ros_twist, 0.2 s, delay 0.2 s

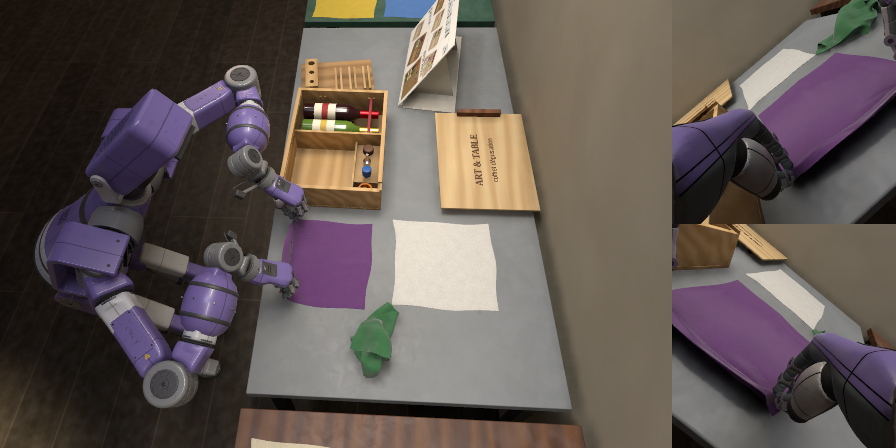R 473 -115 44, 3 0 -100, 99 14 3, 0, tips 16 46 122, 22 56 125, 4 54 124, -12 51 122. L 468 110 44, 3 -1 -100, -99 14 -3, 0, tips 16 -44 122, 20 -59 125, 4 -56 125, -12 -52 122. Base. Camera 714 -688 1202, -9 56 -83, 100 9 -4

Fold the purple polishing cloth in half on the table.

right_twist: {linear: {x: 0.018, y: 0.001, z: 0.030}, angular: {x: 0.00, y: 0.00, z: 0.00}}
right_gripper: {position: 0.000}
right_thumb: {thumb_x: 0.000, thumb_y: 0.000, thumb_z: 0.000}
right_index: {index_x: 0.000, index_y: 0.000, index_z: 0.000}
right_middle: {middle_x: 0.000, middle_y: 0.000, middle_z: 0.000}
right_ring: {ring_x: 0.000, ring_y: 0.000, ring_z: 0.000}
left_twist: {linear: {x: 0.018, y: 0.001, z: 0.031}, angular: {x: 0.01, y: 0.02, z: 0.00}}
left_gripper: {position: 0.000}
left_thumb: {thumb_x: 0.000, thumb_y: 0.000, thumb_z: 0.000}
left_index: {index_x: 0.000, index_y: 0.000, index_z: 0.000}
left_middle: {middle_x: 0.000, middle_y: 0.000, middle_z: 0.000}
left_ring: {ring_x: 0.000, ring_y: 0.000, ring_z: 0.000}
cmd_vel: {linear: {x: 0.000, y: 0.000}, angular: {z: 0.00}}
